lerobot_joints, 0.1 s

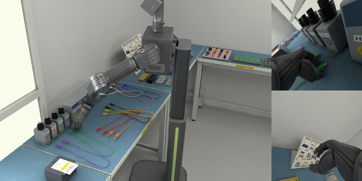R joints -46 21 84 132 52 -71 19, 182 -600 1161, 26 -17 -95, 59 -75 29, 30, tips 13 18 104, 20 61 105, 5 60 105, -8 34 56, -18 33 50. L joints 64 22 -122 71 38 -67 144, 522 207 813, 8 -4 -100, -52 -85 0, 22, tips 13 -22 105, 20 -56 106, 6 -58 105, -8 -34 56, -18 -33 50. Torso joints 881. Base. Camera -103 1671 1896, 15 -87 -46, -99 -17 1
{"right_j1.pos": -46.5, "right_j2.pos": 21.3, "right_j3.pos": 83.8, "right_j4.pos": 131.9, "right_j5.pos": 52.2, "right_j6.pos": -70.6, "right_j7.pos": 18.6, "right_grip.pos": 37, "right_thumb_x.pos": 13.0, "right_thumb_y.pos": 18.1, "right_thumb_z.pos": 104.4, "right_index_x.pos": 19.7, "right_index_y.pos": 60.6, "right_index_z.pos": 105.0, "right_middle_x.pos": 5.3, "right_middle_y.pos": 60.4, "right_middle_z.pos": 105.1, "right_ring_x.pos": -8.1, "right_ring_y.pos": 33.6, "right_ring_z.pos": 55.6, "right_little_x.pos": -17.5, "right_little_y.pos": 32.6, "right_little_z.pos": 49.7, "left_j1.pos": 64.2, "left_j2.pos": 22.2, "left_j3.pos": -121.8, "left_j4.pos": 71.0, "left_j5.pos": 37.7, "left_j6.pos": -66.9, "left_j7.pos": 144.3, "left_grip.pos": 27, "left_thumb_x.pos": 13.0, "left_thumb_y.pos": -22.4, "left_thumb_z.pos": 104.5, "left_index_x.pos": 20.3, "left_index_y.pos": -56.1, "left_index_z.pos": 105.7, "left_middle_x.pos": 5.5, "left_middle_y.pos": -57.7, "left_middle_z.pos": 104.9, "left_ring_x.pos": -8.4, "left_ring_y.pos": -33.6, "left_ring_z.pos": 55.7, "left_little_x.pos": -17.8, "left_little_y.pos": -32.9, "left_little_z.pos": 50.2, "t1.pos": 881.1, "forward.pos": 0.0, "left.pos": 0.0, "turn_left.pos": 0.0}

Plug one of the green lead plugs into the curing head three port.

{"right_j1.pos": -46.5, "right_j2.pos": 21.3, "right_j3.pos": 83.8, "right_j4.pos": 131.9, "right_j5.pos": 52.2, "right_j6.pos": -70.6, "right_j7.pos": 18.6, "right_grip.pos": 37, "right_thumb_x.pos": 13.1, "right_thumb_y.pos": 17.9, "right_thumb_z.pos": 104.4, "right_index_x.pos": 20.0, "right_index_y.pos": 60.6, "right_index_z.pos": 105.0, "right_middle_x.pos": 5.2, "right_middle_y.pos": 60.5, "right_middle_z.pos": 105.0, "right_ring_x.pos": -8.1, "right_ring_y.pos": 33.6, "right_ring_z.pos": 55.7, "right_little_x.pos": -17.3, "right_little_y.pos": 32.6, "right_little_z.pos": 49.7, "left_j1.pos": 64.2, "left_j2.pos": 22.1, "left_j3.pos": -121.8, "left_j4.pos": 70.9, "left_j5.pos": 37.7, "left_j6.pos": -66.7, "left_j7.pos": 144.3, "left_grip.pos": 15, "left_thumb_x.pos": 13.0, "left_thumb_y.pos": -27.6, "left_thumb_z.pos": 104.5, "left_index_x.pos": 20.3, "left_index_y.pos": -49.1, "left_index_z.pos": 105.7, "left_middle_x.pos": 5.5, "left_middle_y.pos": -54.0, "left_middle_z.pos": 105.8, "left_ring_x.pos": -8.4, "left_ring_y.pos": -33.6, "left_ring_z.pos": 55.8, "left_little_x.pos": -17.2, "left_little_y.pos": -32.5, "left_little_z.pos": 50.2, "t1.pos": 881.0, "forward.pos": 0.0, "left.pos": 0.2, "turn_left.pos": 0.0}
